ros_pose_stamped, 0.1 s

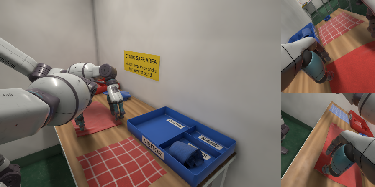R 432 -168 51, 0 -1 -100, 7 100 -1, 39, tips 21 28 153, 30 87 155, 6 88 155. L 620 -182 52, -1 0 -100, 1 100 0, 38, tips 21 -29 153, 30 -87 154, 6 -87 154. Base. Camera 298 -887 477, 54 76 -36, 82 -57 1
right_pose: {position: {x: 0.4317, y: -0.1679, z: 0.0506}, orientation: {x: -0.036, y: -0.999, z: 0.003, w: 0.001}}
right_gripper: {position: 0.0390}
right_thumb: {thumb_x: 0.0209, thumb_y: 0.0280, thumb_z: 0.1535}
right_index: {index_x: 0.0296, index_y: 0.0870, index_z: 0.1547}
right_middle: {middle_x: 0.0058, middle_y: 0.0877, middle_z: 0.1547}
left_pose: {position: {x: 0.6197, y: -0.1821, z: 0.0524}, orientation: {x: -0.006, y: -1.000, z: 0.000, w: 0.005}}
left_gripper: {position: 0.0377}
left_thumb: {thumb_x: 0.0212, thumb_y: -0.0289, thumb_z: 0.1529}
left_index: {index_x: 0.0298, index_y: -0.0870, index_z: 0.1545}
left_middle: {middle_x: 0.0060, middle_y: -0.0869, middle_z: 0.1541}
base: {forward: 0.0000, left: 0.0000, turn_left: 0.000}

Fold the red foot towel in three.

right_pose: {position: {x: 0.4312, y: -0.1688, z: 0.0446}, orientation: {x: -0.036, y: -0.999, z: 0.003, w: 0.001}}
right_gripper: {position: 0.0389}
right_index: {index_x: 0.0296, index_y: 0.0869, index_z: 0.1545}
right_middle: {middle_x: 0.0061, middle_y: 0.0880, middle_z: 0.1550}
left_pose: {position: {x: 0.6193, y: -0.1830, z: 0.0454}, orientation: {x: -0.011, y: -1.000, z: 0.000, w: 0.005}}
left_gripper: {position: 0.0380}
left_thumb: {thumb_x: 0.0216, thumb_y: -0.0285, thumb_z: 0.1525}
left_index: {index_x: 0.0295, index_y: -0.0878, index_z: 0.1542}
left_middle: {middle_x: 0.0060, middle_y: -0.0871, middle_z: 0.1542}
base: {forward: 0.0001, left: 0.0000, turn_left: 0.000}
